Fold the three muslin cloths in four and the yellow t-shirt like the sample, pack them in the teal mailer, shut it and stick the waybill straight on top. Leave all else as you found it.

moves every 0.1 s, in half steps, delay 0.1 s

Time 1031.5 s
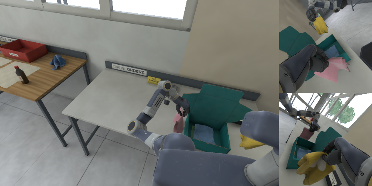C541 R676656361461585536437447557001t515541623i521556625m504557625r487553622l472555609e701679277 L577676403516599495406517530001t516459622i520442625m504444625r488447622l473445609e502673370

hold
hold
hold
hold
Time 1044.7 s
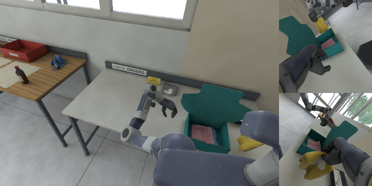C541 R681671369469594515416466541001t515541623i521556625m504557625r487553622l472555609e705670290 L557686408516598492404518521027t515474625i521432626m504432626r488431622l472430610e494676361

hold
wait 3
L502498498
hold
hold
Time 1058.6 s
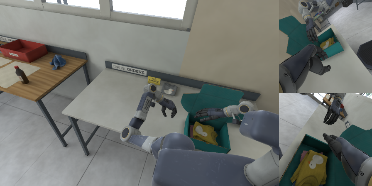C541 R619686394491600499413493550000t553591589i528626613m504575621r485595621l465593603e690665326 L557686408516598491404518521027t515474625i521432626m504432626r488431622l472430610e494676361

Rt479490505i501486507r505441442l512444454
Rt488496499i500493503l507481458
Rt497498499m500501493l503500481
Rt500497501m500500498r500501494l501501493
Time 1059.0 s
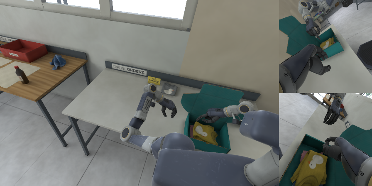C541 R619686394491600499413493550000t533581593i529611620m505540566r490536564l477537558e690665326 L557686408516598491404518521027t515474625i521432626m504432626r488431622l472430610e494676361

R505498495500500498500r500501495
R512498491497500497500m500500499
R521498485494500493500
R529500481492498490500t499499500
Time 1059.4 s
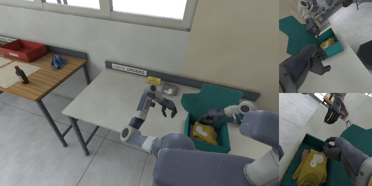C541 R620686392493600498413495550000t533579594i529610621m505540564r490537559l478538554e691664326 L557686408516598491404518521027t515474625i521432626m504432626r488431622l472430610e494676361

R536500478489496488500
R542500475487496487500
R543500472486496485500
R541502473486496483500e512472499
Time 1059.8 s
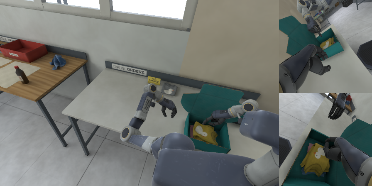C541 R629686387503599489412508547000t532578594i529610621m505540564r490537558l478538554e693661325 L557686408516598491404518521027t515474625i521432626m504432626r488431622l472430610e494676361

R535504474484496483500
R533504474484496483500
R529504475486496483500
R527506476486496485500
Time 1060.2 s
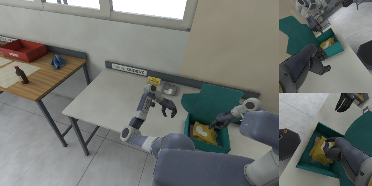C541 R638687381518596477413526542000t532578594i529610621m505540564r490537558l478538554e695655325 L557686408516598491404518521027t515474625i521432626m504432626r488431622l472430610e494676361

R524506478486496485500
R520506479486496483500
R516508480486496483500
R512508481486494485500
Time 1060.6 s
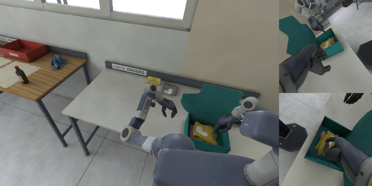C541 R643689376530590468416541536000t532578594i529610621m505540564r490537558l478538554e695652326 L557686408516598491404518521027t515474625i521432626m504432626r488431622l472430610e494676361

R508508482486494485500
R505510485486496483500e488476519
R501514485489498486500e496468511
R499520484494498493500e502480502
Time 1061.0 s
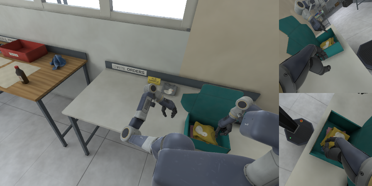C541 R645691373541582460421554529000t532578594i529610621m505540564r490537558l478538554e693647330 L557686408516598491404518521027t515474625i521432626m504432626r488431622l472430610e494676361

R496530482e503506495
R496540482e504520491
R499548484e502526491
R499552486e504528489
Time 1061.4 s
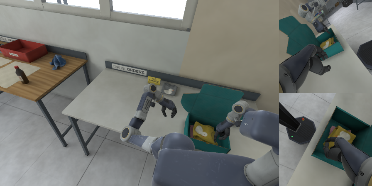C541 R644700370542581460421555528000t532578594i529610621m505540564r490537558l478538554e694650328 L557686408516598492404518521027t515474625i521432626m504432626r488431622l472430610e494676361

R497552486
R498548490
R498542492
R501538494
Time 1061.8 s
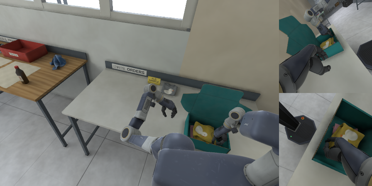C541 R643710368542581460421555528000t532578594i529610621m505540564r490537558l478538554e694656326 L557686408516598491404518521027t515474625i521432626m504432626r488431622l472430610e494676361

R501530494
R501522496
R502512498
hold
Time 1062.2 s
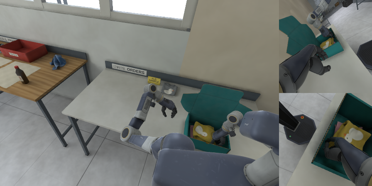C541 R643716367542581460421555528000t532578594i529610621m505540564r490537558l478538554e694659325 L557686408516598491404518521027t515474625i521432626m504432626r488431622l472430610e494676361

R500500498
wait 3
R502498500
R502498502
R503498505
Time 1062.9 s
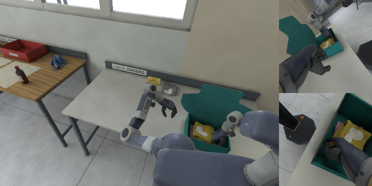C541 R643716368542581460421554528000t532578594i529610621m505540564r490537558l478538554e694659325 L557686408516598491404518521027t515474625i521432626m504432626r488431622l472430610e494676361

R506498507
R506496509
R506496511
R506496511e496490509
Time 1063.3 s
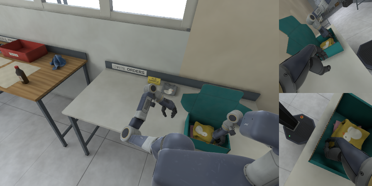C541 R645715370542581460421555528000t532578594i529610621m505540564r490537558l478538554e693659326 L557686408516598491404518521027t515474625i521432626m504432626r488431622l472430610e494676361

R506494511
R506492511
R506492511
R505494511
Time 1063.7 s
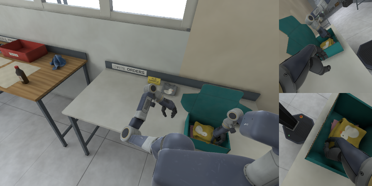C541 R646714373542581460421554528000t532578594i529610621m505540564r490537558l478538554e692657328 L557686408516598491404518521027t515474625i521432626m504432626r488431622l472430610e494676361

R504494509
R504494509
R506496509
R503498505
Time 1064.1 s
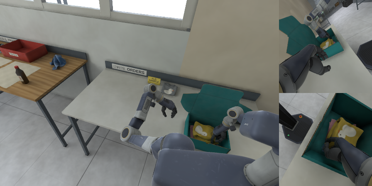C541 R647713376542581460421554528000t532578594i529610621m505540564r490537558l478538554e691656329 L557686408516598491404518521027t515474625i521432626m504432626r488431622l472430610e494676361

R502498502
R502498500
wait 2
R502498498
hold
R499498494
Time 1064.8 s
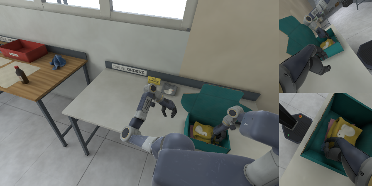C541 R647713376542581460421554528000t532578594i529610621m505540564r490537558l478538554e691656329 L557686408516598491404518521027t515474625i521432626m504432626r488431622l472430610e494676361

R497496488
R496492482
R493488479
R494482481502500502500
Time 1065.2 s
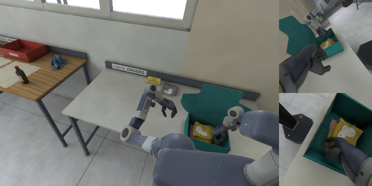C541 R646711373542581460421554528000t532578594i529610621m505540564r490537558l478538554e692656328 L557686408516598491404518521027t515474625i521432626m504432626r488431622l472430610e494676361

R497476486505500505500
R500470492506500507500e514486489
R501464494506498507500
R501462494508498508500
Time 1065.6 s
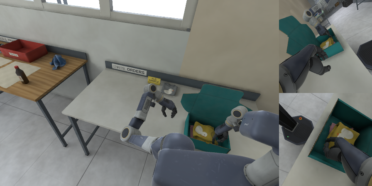C541 R646705372539585464419550529000t532578594i529610621m505540564r490537558l478538554e695654325 L557686408516598491404518521027t515474625i521432626m504432626r488431622l472430610e494676361

R500462492508498508500
R501462494508500508500
R501466496508502508500
R501470494510504508500
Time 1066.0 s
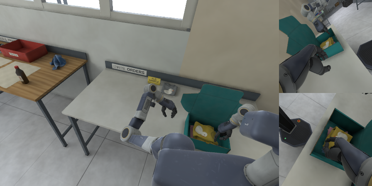C541 R645697371533589470415543532000t532578594i529610621m505540564r490537558l478538554e698653321 L557686408516598491404518521027t515474625i521432626m504432626r488431622l472430610e494676361

R503470493510504510500
R503470493510504510500
R503472493510504510500
R503474495513504512500e515502474
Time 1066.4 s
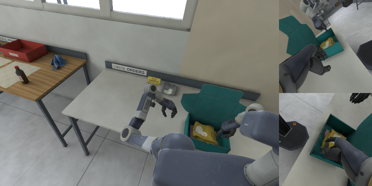C541 R645692371527593475414535538000t532578594i529610621m505540564r490537558l478538554e701653318 L557686408516598491404518521027t515474625i521432626m504432626r488431622l472430610e494676361

R503474495513504512500e515500474
R503474493510504510500
R505476493510504510500
R505476495510504510500
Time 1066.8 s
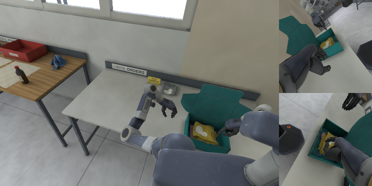C541 R646686370517597484413522543000t532578594i529610621m505540564r490537558l478538554e705654311 L557686408516598491404518521027t515474625i521432626m504432626r488431622l472430610e494676361

R505476495510504510500
R505478495513506512500
R505480495513506512500
R505482493510504510500
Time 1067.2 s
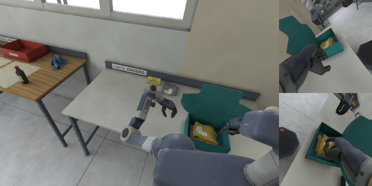C541 R646682370510599492413512548000t532578594i529610621m505540564r490537558l478538554e706656306 L557686408516598491404518521027t515474625i521432626m504432626r488431622l472430610e494676361

R503484495508502508500
R503488497506502507500
R501492496505502505500
hold
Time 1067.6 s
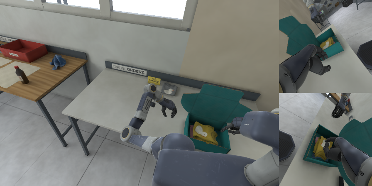C541 R647679369503600498414504550000t532578594i529610621m505540564r490537558l478538554e707659301 L557686408516598491404518521027t515474625i521432626m504432626r488431622l472430610e494676361

R502498498
hold
hold
hold
hold
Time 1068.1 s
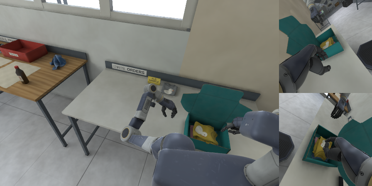C541 R647679369503600498414504550000t532578594i529610621m505540564r490537558l478538554e707659301 L557686408516598491404518521027t515474625i521432626m504432626r488431622l472430610e494676361

hold
Rt500490511i498499501m500498507r500500502
Rt496463528i496498502m500503529r500497517l502495507
Rt490435531i494496503m499526554r498516552l501500533
Rt487424519i494496502m499559553r496547561l497528553
Rt486444504m499556533r497571544l491565542
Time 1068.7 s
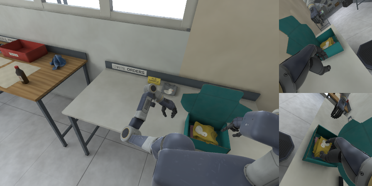C541 R647679369503600498414504550030t527534625i524608623m505549606r490538593l481533574e707659301 L557686408516598491404518521027t515474625i521432626m504432626r488431622l472430610e494676361

Rt491468496m500537509r499558515l493563519
Rt495486496m500520499l498540497
Rm500511499r501510498l500515494
Rr500503499l500507496
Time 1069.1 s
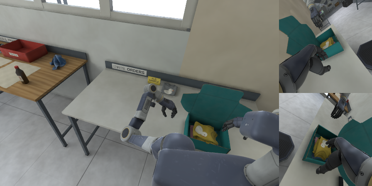C541 R647679369503600498414504550096t516490623i521606624m504602625r488605622l472598605e707659301 L557686408516598491404518521027t515474625i521432626m504432626r488431622l472430610e494676361

B498500500
B488500501
B473500503
B459500504
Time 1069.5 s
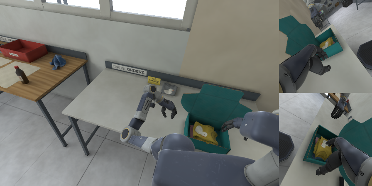C541 R646679368503600497414504550096t515488623i521606624m504606625r487607622l472602604e706659300 L556687406516598491404518521027t515474625i521432626m504432626r488431622l472430610e494676359

L495492487502498500500 B452499505
B454499505
B464500504
B480500502
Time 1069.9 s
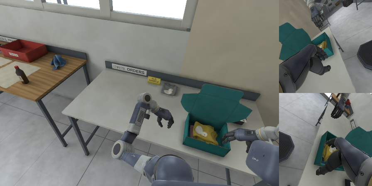C541 R637678345503600499413504549096t515488623i521606624m504606625r487607622l472602604e698659280 L546685382517598493403518519027t515474625i521432626m504432626r488431622l472430610e485676336

hold
hold
hold
hold
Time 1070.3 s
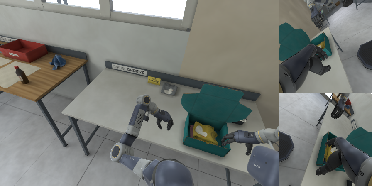C541 R637679347503600498413504549096t515488623i521606624m504606625r487607622l472602604e698659279 L546687384516598492403518519027t515474625i521432626m504432626r488431622l472430610e484676334

L497494488
hold
hold
hold
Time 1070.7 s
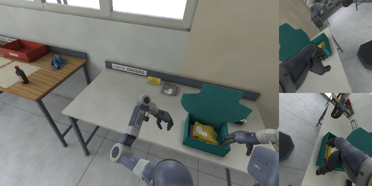C541 R637678346503600498413504549096t515488623i521606624m504606625r487607622l472602603e698659279 L546686382517598492403518519027t515474625i521432626m504432626r488431622l472430610e484676334

hold
hold
hold
Rl500502499
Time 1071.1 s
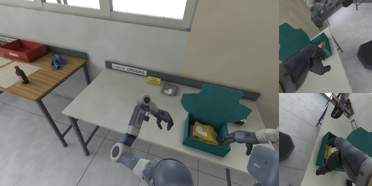C541 R637679346503600498413504549096t515488623i521606624m504606625r487607622l472603603e698659279 L546686383516598492403518519027t515474625i521432626m504432626r488431622l472430610e484676334

hold
hold
hold
R502498498t500502501i500499501m500498500r500499500l500499500 Lt500499500i500501500r500501500
R508496500500502502500t500516502i500486502m500490501r500491500l500493504 L502494502498498500500t500508500i500493500m500492500r500492500l500492500
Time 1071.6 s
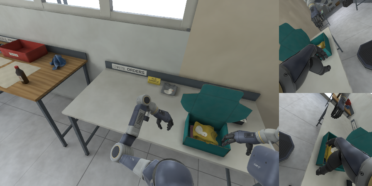C541 R637679346503600498413504549096t515488623i521606624m504606625r487607622l472604602e698659279 L546686383516598492403518519027t515474625i521432626m504432626r488431622l472430610e484676334

R515492503499506504500t500518502i500483502m500487501r500488500l500492504 L505490505498494498500t500511500i500489500m500488500r500489500l500489500
R524490507497510507500m500488500r500489500 L506484511495490497500
R533486511497512507500t500510500i500491500m500489500r500488500l501493503 L509480514493488497500
R540482514498514509500t500510500i500491500m500489500r500488500l501493503 L512476518491486496500r500498500
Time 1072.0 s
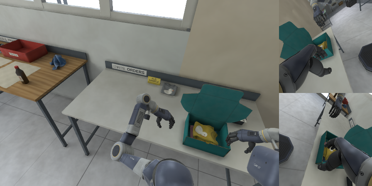C541 R642676348499600497416501554069t515506625i521589626m504591625r488593622l472596607e698660277 L548683385519598489403520511048t515485625i521421626m504421626r488421622l472419610e485675336

R544480515496516511500t500505500i500491500m500488500r500488500l500488503 L513476520489484496500l500499500
R544482515497518513500t500504500i500497500m500495500r500495500l500492501 L513474522489484496500
R543482517496518511500t500502500i500497500m500496500r500495500l500495500 L513474522491484496500
R543482517496518511500l500497500 L511476522491482496500
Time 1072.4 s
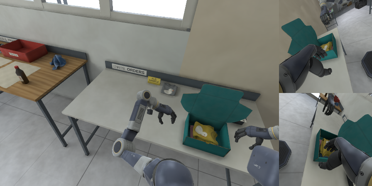C541 R650673351490599495423496564054t515512625i521581626m504581626r488582622l473584609e699660276 L550678390523596484403523500050t515485625i521421626m504420626r487420622l472418610e486673339

R540482516498518511500i500497499e505488495 L511476522489482496500
R540484516498518511500i500499500l500498500 L511476522489482496500
R540484516496518511500 L511478520489484496500
R538482516496518511500i500501500 L513478522491484496500
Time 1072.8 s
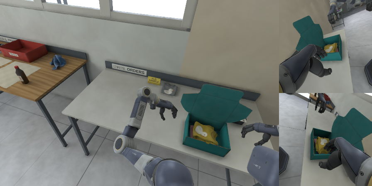C541 R660669356480598494434491575051t515514625i521579626m504580626r488580622l472582609e700658274 L553673395528594479405525483050t515485625i521421626m504420626r487420622l472418610e488669343

R537484519496516511500 L511478522491482496500
R537484519496516511500 L509480523489482496500e502484510
R534486517496518511500 L511480522489482494500
R534486517498518511500 L511480522490482494500
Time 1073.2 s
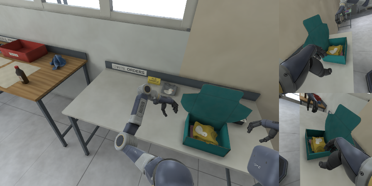C541 R667666360472596494444488582051t515514625i521579625m504580626r488580622l472582609e700657275 L556669400533591476408526470050t515485625i521421626m504420626r487420622l472418610e489667344

R532486517498518511500 L511482520491484496500
R531486518496518511500 L511482522489484496500
R531486518496518511500 L509482523489482496500
R531486518498518511500 L509482523491482496500
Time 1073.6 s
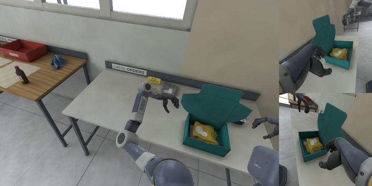C541 R674663364463593497457486589051t515514625i521579625m504580626r488580622l472582609e700656276 L559665405540588473414526456050t515485625i521421626m504420626r487420622l472418610e490665347

R529486518498518511500 L509484523491484496500
R527488519496516511500e500486510 L511484522489484496500
R525488519497516513500e500486510 L511484522489482496500
R525488519496518511500 L509486523491482496500
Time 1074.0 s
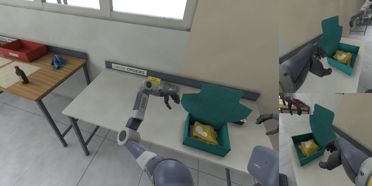C541 R680660369454589500470485594051t515514625i521579625m504580626r488580622l472582609e700654277 L561661411546584471421524444050t515485625i521421626m504420626r487420622l472418610e492663349

R523488520496518511500 L507486523491482496500
R521490520498518511500 L507486523489482496500
R521490520498518511500 L509488521489484496500
R521490522496518511500 L509488523491484496500
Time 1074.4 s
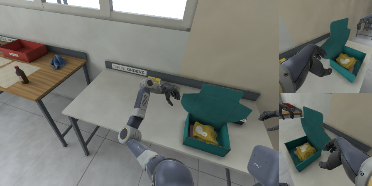C541 R685658374447585504485485598051t515514625i521579625m504580626r488580622l472582609e700652279 L564658416552580471430521432050t515485625i521421626m504420626r487420622l472418610e493661350

R519490520496518511500 L509488523491482496500e504488507
R515490521496518511500 L509488523489482494500e504486507
R515490521498518511500 L507490521489482494500
R513492522498518511500 L507490521491484496500
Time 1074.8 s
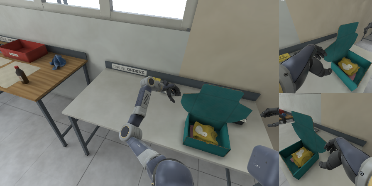C541 R689655380440579510501488599051t515514625i521579625m504580626r488580622l472582609e699651282 L566655422560575472442517420050t515485625i521421626m504420626r487420622l472418610e495658352

R513492522497518513500 L507492523491484496500
R509492525497516513500 L509492525489482496500
R510492526496518511500 L508492525489482496500
R510492526496518511500 L508492527489482496500
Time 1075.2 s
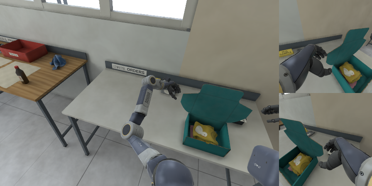C541 R692654386435574517515491598051t515514625i521579625m504580626r488580622l472582609e698650284 L569654428565571474453511412050t515485625i521421626m504420626r487420622l472418610e497656354

R510492528498518511500e495488515 L508492529491482496500
R512494528498518511500e495488515 L510492528491484496500
R511494524496518511500e494492518 L510494526489484496500
R509494521496518511500e495494513 L507496521489482496500
